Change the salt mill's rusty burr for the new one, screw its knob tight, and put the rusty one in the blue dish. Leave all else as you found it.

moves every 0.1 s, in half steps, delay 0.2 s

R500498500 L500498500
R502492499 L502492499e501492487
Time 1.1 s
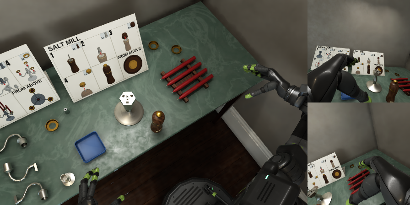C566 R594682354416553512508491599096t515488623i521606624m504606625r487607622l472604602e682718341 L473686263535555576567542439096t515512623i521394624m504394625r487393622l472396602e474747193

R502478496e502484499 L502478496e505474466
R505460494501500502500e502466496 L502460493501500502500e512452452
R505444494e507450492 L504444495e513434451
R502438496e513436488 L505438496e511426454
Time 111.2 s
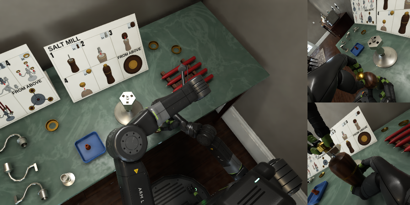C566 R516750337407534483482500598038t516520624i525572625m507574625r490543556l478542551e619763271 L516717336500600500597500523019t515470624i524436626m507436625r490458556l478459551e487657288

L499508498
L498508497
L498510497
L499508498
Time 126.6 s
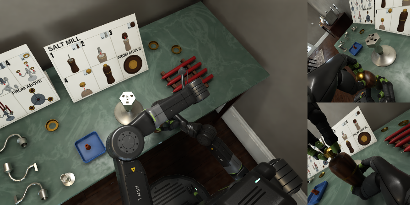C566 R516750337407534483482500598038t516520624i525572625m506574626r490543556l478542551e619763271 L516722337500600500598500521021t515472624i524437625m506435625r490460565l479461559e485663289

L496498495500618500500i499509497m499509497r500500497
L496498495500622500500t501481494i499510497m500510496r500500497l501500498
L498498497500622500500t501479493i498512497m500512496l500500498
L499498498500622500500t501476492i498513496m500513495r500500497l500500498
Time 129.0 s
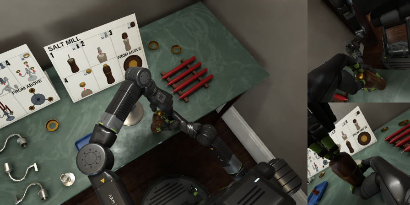C566 R516750337407534483482500598038t516520624i525572625m506574626r490543556l478542551e619763271 L516722337500600500408500538017t516470624i524438625m507437626r490457556l478458551e463684281

L502498499500498500500t501500500i500501500m500501500
Lt500501500i500499500m500499500
L499498498500498500500t500501500i500498500m500498500
L499500498500474500500t500501500i500498500m500498500
L499500498500434500500t500502500i500497500m500497500e444496457
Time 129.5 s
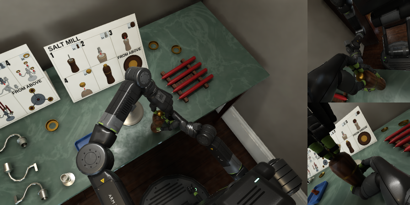C566 R516750337407534483482500598038t516520624i525572625m506574626r490543556l478542551e619763271 L516722337500600500407500538021t516473624i524437626m507436626r490457556l478458551e463684281

L496498495500400500500t499505500i499494500m500495500r500501504l500501503
L496496495500386500500t499504500i499494499
L498498494502388499500t499501500i500497499r500502507l501502506e437468435
L502498496502398499500l500501503e456440448
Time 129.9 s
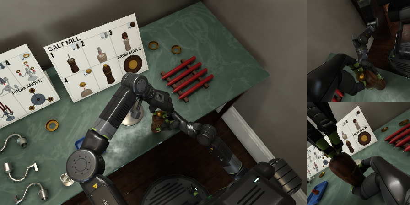C566 R516750337407534483482500598038t516520624i525572625m506574626r490543556l478542551e619763271 L515722337499600500400499501027t516475624i524433626m507433626r490457557l478458551e454683275

L502496496502404499500i500501500m500500499r500499503l500500503
L502498496502410499500r500500502l500500502
L500498497502414499500r500500502
L500498497500412500500r500501503e509478506
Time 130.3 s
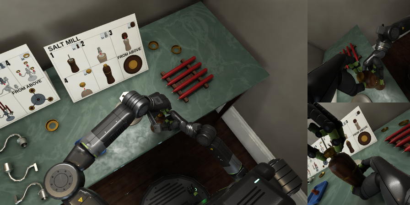C566 R516750337407534483482500598038t516520624i525572625m506574626r490543556l478542551e619763271 L515722337499600500424499435031t515476624i524430625m507430626r490459563l478460556e445673264

L502498499500408500500r500501501l501500501
L502498499502404499500r500501501
L502496499500398500500l500501501
L503498498500390500500l500501501e567470557
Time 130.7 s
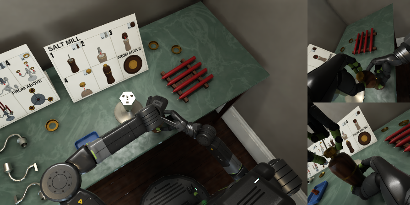C566 R516750336407534483482500598038t515520624i525572625m506574626r490543556l478542551e619763271 L515722336500600500474500404030t515476624i523431625m507430625r490460566l478460558e446667265

L504498499500384500500
L503498500500382503500
Ri497480494m499483494 L502498499498382501500e594494563
L503498498498384501500e595492554
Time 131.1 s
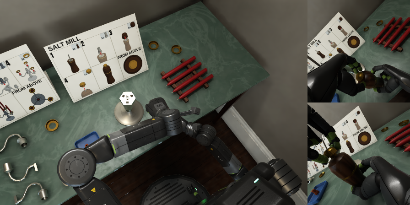C566 R516750336407534483482500598038t515520624i525572625m506574626r490543556l478542551e619763271 L515722336501600501544500410030t515476624i523431625m507430625r490460566l479461559e457662274

L502498496498382501500
L503498498498384501500e582518544
Re500502500 L503502498497384500500e577516533
Re500504500 L502498499498388501500e574494523
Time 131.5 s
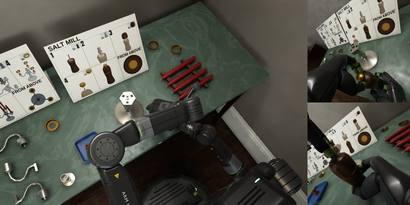C566 R516750337407534483482500598038t515520624i524572625m506574625r490543556l478542551e619762271 L516722337501600501591500458030t515476624i523431625m507430625r490460566l479461559e475661285

L500496497500424500500e551484512
L500496497500466500500
hold
L499498498500500500500
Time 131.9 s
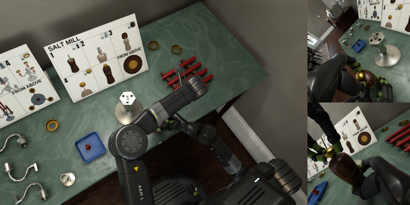C566 R516750337407534483482500598038t515520624i524572625m506574625r490543556l478542551e619763271 L516722337500600500594500533030t515476624i523431625m507430625r490460566l479461559e488662290

L499498498
Lt500496500i500504500m500504500
L499498498500502500500
L499498498500504500500t500496500m500504500
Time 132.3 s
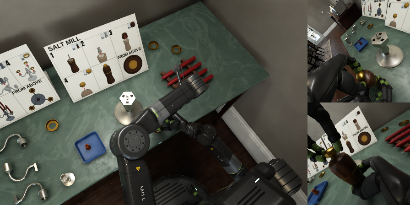C566 R516750337407534483482500598038t515520624i524572625m506574625r490543556l478542551e619763271 L516722336500600500592500540030t515476624i523431625m507430625r490460566l479461559e489662290

Lt500496500i500504500m500504500
L499498498500504500500i500504500m500504500
Lt500501500i500499500m500499500
L499498498500522500500t501491498i500503499m500503499r500499499l500500499
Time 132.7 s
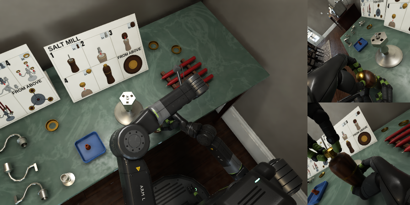C566 R516750337407534483482500598038t515520624i524572625m506574625r490543556l478542551e619763271 L516722336500600500592500538023t515472624i523434625m507435625r490460566l479461559e489661290

L499498498500562500500t502482494i499507498m499507497r500500497l501500497e466500491
L498498497502598499500t502475491i498512496m499512495
L495498496502612499500i498512496r500500497e423492470
L495498496500614500500i498514496m500512496r500500497l501500497
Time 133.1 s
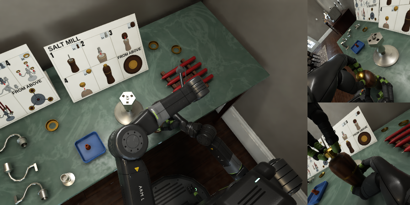C566 R516750337407534483482500598038t516520624i524572625m506574625r490543556l478542551e619763271 L516722337500600500596500529021t516470624i524434625m507435625r490460566l478461559e486661289

L499498498500614500500m500510496r500500497
L499498498500614500500r500500497
L499498498500614500500t500477492r500500497l500500498
L496498498500616500500
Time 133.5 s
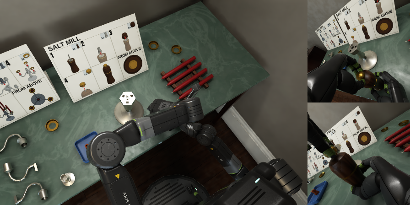C566 R516750337407534483482500598038t516520624i524572625m506574625r490543556l478542551e619763271 L516722336500600500589500455018t516469624i523435625m506437625r490460562l479461555e471659282

L496498498500614500500
L497500500500610500500r499499498l500499499
Rt502535489 L498500501499604498500
L498498501499598498500
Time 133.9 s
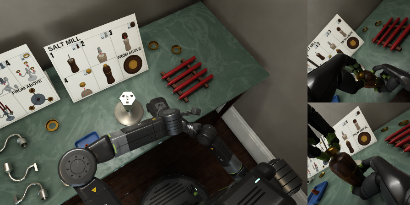C566 R516750337407534483482500598038t516520624i524572625m506574625r490543556l478542551e619763271 L516722336500600500522500403018t516469624i523435625m506437625r491460559l479461553e454662271

L498498501499592498500r500499499l500499499
L500498503502590499500
L501498502502590499500
L501498502502592499500r500498499l500499499
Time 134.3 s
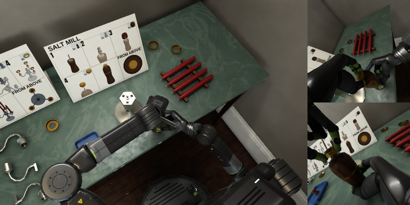C566 R516750337407534483482500598038t515520624i523572625m506573625r490543556l478542551e619763271 L515722336500600499456499410018t516469624i523436625m506437625r490459557l479460552e445669264

L500498500500594500500
L501498502500602500500
L503498500498610501500
L504498499498616501500
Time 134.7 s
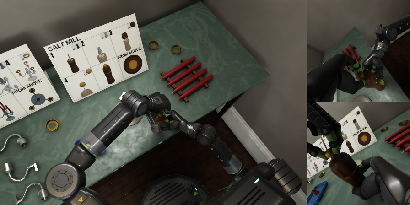C566 R516750337407534483482500598038t515520624i523572625m506573625r490543556l478542551e619763271 L515722337500600500412500452018t516469624i523435625m506437625r490458556l478458551e446678266

L504498499500612500500
L503498498500578500500e564494550
L502498496498536501500
L499498496
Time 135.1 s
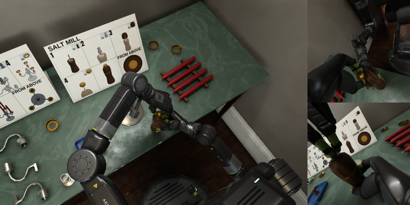C566 R516750337407534483482500598038t516520624i523572625m506573625r490543556l478542551e619763271 L515722337501600501403500524017t516469624i523435625m506437625r490457556l478458551e459684279

Lt498484495i499510497m500506498
Lt498485495i499509497
Lt499491498i500505499m500503499
Lt501499500i500501500m500501500
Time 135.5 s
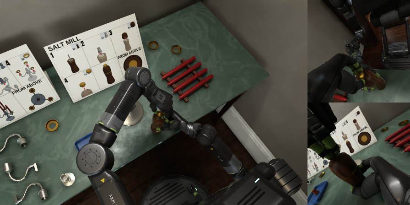C566 R516750337407534483482500598038t515520625i523572625m506573625r490543556l478542551e619763271 L516722337500600500408500539018t516469624i523435625m506437625r490457556l478458551e463683282

Rt501536488i498481495m500485495 L500498500500498500500t501500500i500499500m500500499
Lt501501500i499498500m500499500
L499498498500476500500t500501500i499498500m500498500
L499500498501434502500t500502500i499497500m500497500
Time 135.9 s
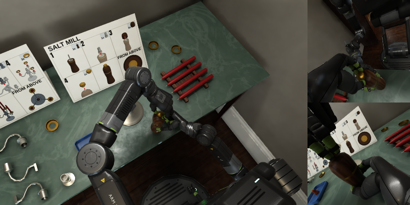C566 R516750337407534483482500598038t515520624i523572625m506573625r490543556l478542551e619763271 L516722337500600500408500538021t516471624i524434626m506436625r490457556l478458551e463683282

L496500495501396502500t500503500i500497500m500497500e418496436
L498498494502382499500t501503499
L498496494502386499500i501500500e433458433
L502496496500396497500t500501500m500499500r500500503l500502504e455440446
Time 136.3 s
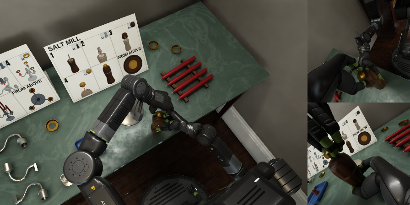C566 R516750337407534483482500598038t515520624i523572625m506573625r490543556l478542551e619763271 L515722337499600500400499492027t515474624i523431626m506433625r490457556l478458551e455683275

L500496497502406499500m500498500r500501504l500501503
L500498497502412499500r500502507l501502506
L500500497502414499500t499500500r500501504l501501503
L502498496502414499500r500499503l500500502e509482506
